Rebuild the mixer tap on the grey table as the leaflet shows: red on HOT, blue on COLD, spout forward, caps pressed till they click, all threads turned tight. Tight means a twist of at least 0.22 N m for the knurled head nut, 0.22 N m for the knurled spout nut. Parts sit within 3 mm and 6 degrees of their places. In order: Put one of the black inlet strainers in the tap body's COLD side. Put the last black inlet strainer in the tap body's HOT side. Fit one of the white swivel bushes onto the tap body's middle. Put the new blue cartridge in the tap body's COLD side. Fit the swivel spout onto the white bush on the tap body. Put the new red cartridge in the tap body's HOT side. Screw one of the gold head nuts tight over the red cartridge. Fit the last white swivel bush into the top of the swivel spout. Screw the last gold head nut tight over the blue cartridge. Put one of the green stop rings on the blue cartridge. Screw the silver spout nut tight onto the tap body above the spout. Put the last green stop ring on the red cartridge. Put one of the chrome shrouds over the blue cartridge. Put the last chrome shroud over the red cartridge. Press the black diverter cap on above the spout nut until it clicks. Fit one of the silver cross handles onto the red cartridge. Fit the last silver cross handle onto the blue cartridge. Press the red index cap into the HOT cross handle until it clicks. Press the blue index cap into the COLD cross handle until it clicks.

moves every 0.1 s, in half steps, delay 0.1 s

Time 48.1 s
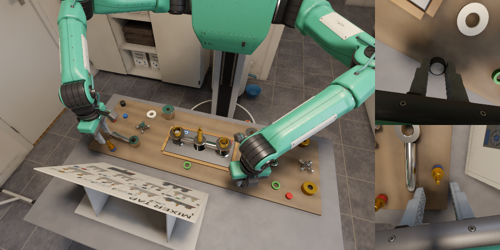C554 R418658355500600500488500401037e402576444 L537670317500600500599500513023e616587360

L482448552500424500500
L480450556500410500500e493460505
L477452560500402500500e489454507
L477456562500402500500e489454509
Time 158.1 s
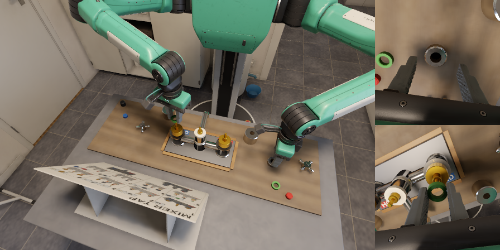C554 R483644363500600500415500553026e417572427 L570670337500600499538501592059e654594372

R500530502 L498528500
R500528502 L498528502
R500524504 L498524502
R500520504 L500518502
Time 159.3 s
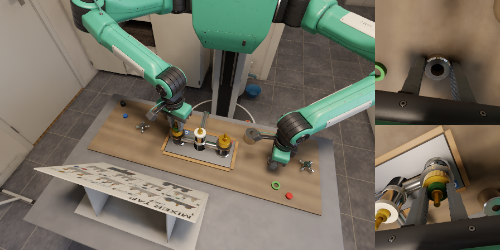C554 R484657364500600500415500553026e417578425 L569679336500600499537501593036e653598371

hold
R498498502500502500514
hold
hold
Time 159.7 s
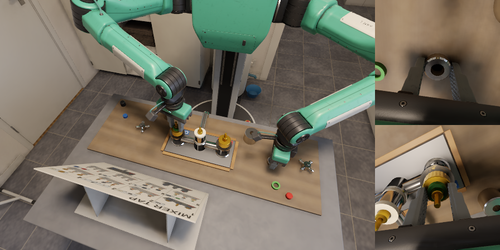C554 R483657364500600500415500553040e417578425 L569679336500600499537501593036e653598371

hold
L500496502
R500488504 L498486502
R500476504 L498470502
R499458508e501474506 L493448505500494500500e496474500
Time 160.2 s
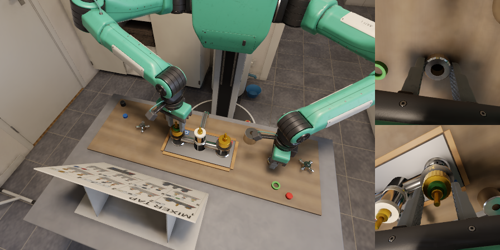C554 R483655364500600500415500553040e417577425 L569676336500600500537500593036e653597372

R496446514 L485428506500482500500
R490452531 L471416511500454500500
R482470550500500498534 L454414515500426498500
R476494572 L442422518500408498500e456462481
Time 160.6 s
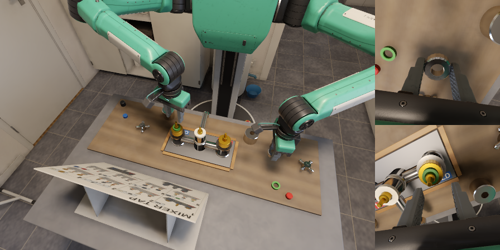C554 R482645370500600500415500553049e413571431 L563659338500600500504500600036e650589370

R470516585500500500500 L435434519500400500500e450462480
R470532589 L429444522500396500500
R475540582 L427454524500396500500
R480546570 L423464523500396500500
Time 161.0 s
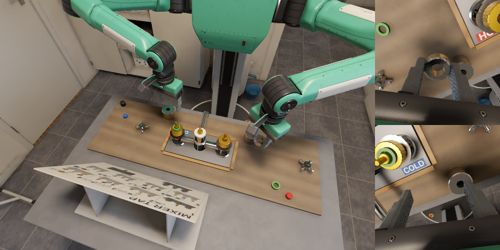C554 R475653390501600500415501553074e403574443 L546646343500600500425500566036e638582366

R484544555 L419470523500398500500e426470482
R488542539 L417476525500398500500
R493536525 L417480525500396500500
R496524514 L416486527500398500500
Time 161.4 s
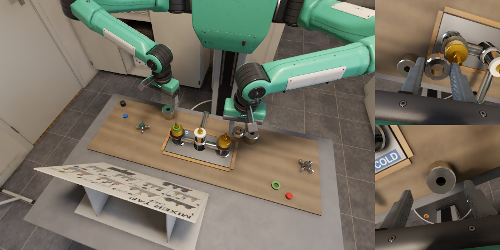C554 R472661397501600500415501553074e399579448 L529642348500600500400500503036e621576362

R499516506 L418490527500402500500
L421496525500420500500
L425498524498442500500
L439502521500466500500
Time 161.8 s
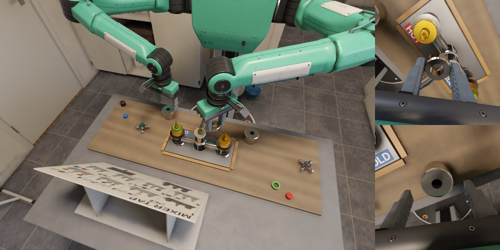C554 R472663398501600500415500553074e398580448 L511641353500600500417500445036e603573361

L454504515500484502500
L473506509
L487506507
hold
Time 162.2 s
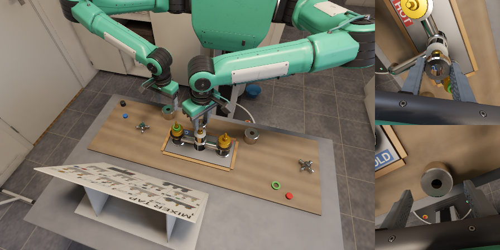C554 R472663398501600500415500553074e398580448 L503643355500600500421499439036e596573361

L502500502500500500500
L502498502
hold
hold
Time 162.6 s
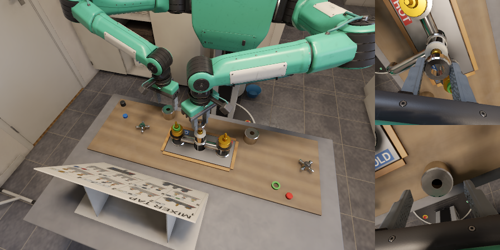C554 R472663398501600500415500553074e398580448 L503643355500600500421500439036e596573361

hold
R504498500 L506498501
R506498501 L508498501
hold
hold
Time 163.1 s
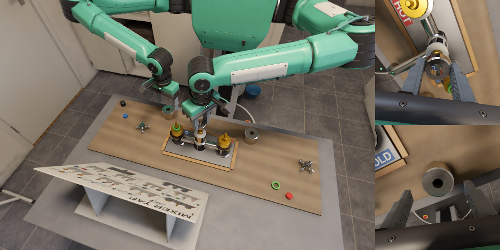C554 R472663398501600500415500553074e399580447 L504643355500600500421500439036e597574361

hold
L500510504e492504499
L499522506e490508499
Re505498494 L502526504
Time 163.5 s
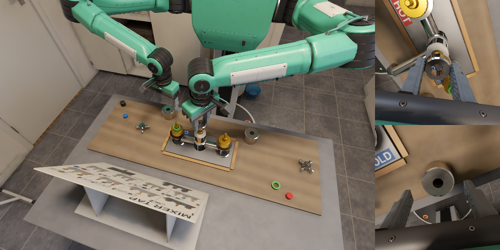C554 R472663398501600500415500553074e399580447 L503646356500600500421500439036e596574361

L502524502
L502518500
L502514500
L504510502
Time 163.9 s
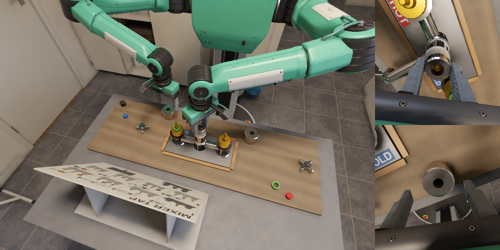C554 R472663398501600500415501553074e399579447 L503651356500600500421500439036e595576361

L504510502
L502508502
L502506502
hold
